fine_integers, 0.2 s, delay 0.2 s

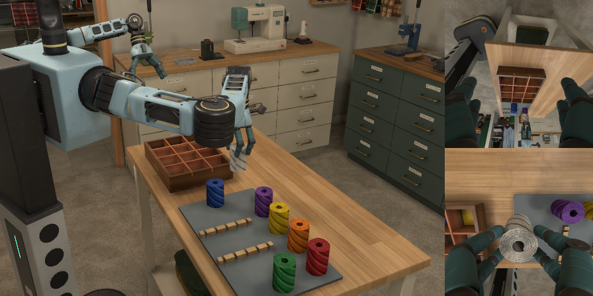R 403 -351 173, 1 0 -100, -38 -92 0, 39, tips 19 -27 131, 19 28 131, -19 27 131, -19 -27 131. L 532 234 250, -14 -46 -88, 95 -30 0, 112, tips 19 66 131, 19 -66 131, -19 -66 131, -19 66 131. Base. Camera -504 -1116 748, 66 61 -44, 67 -74 0
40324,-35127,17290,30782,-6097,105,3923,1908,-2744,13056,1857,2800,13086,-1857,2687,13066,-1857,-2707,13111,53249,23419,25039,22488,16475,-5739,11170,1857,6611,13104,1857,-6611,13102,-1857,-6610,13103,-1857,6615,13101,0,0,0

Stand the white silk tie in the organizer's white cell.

39531,-22675,17562,30813,-6242,48,2455,1888,-1766,12864,1857,1136,12602,-1857,1118,12678,-1857,-1025,12620,53293,23476,25003,22482,16473,-5751,11170,1857,6611,13104,1857,-6611,13103,-1857,-6610,13103,-1857,6615,13101,-12,-2,0
